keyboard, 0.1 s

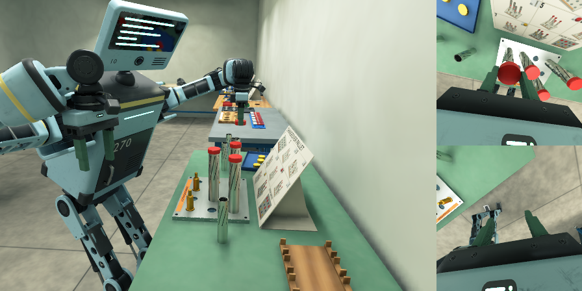R -276 226 608, 1 100 1, -40 1 -92, 65. L 96 242 1138, 0 100 1, -2 1 -100, 45. Base. Camera 542, 0 29 96, 100 -2 0

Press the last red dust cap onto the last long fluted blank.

L> x10
